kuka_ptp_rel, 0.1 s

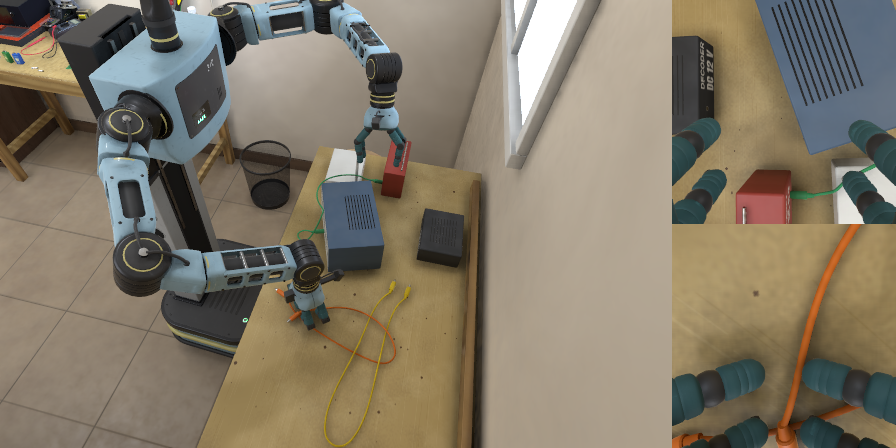R joints 63 58 -86 95 -106 72 -94, 467 -296 -2, 0 1 -100, 67 -74 0, 18, tips 19 -17 109, 19 17 109, -19 17 109, -19 -17 109. L joints 97 35 -96 89 102 -69 52, 544 72 208, 12 -33 -94, -99 -3 -12, 77, tips 18 47 131, 19 -46 132, -19 -46 132, -19 47 131. Torso joints 706. Base. Camera 654 -775 946, -16 62 -77, 96 28 2

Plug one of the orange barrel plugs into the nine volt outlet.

R: GRIP(17.7)
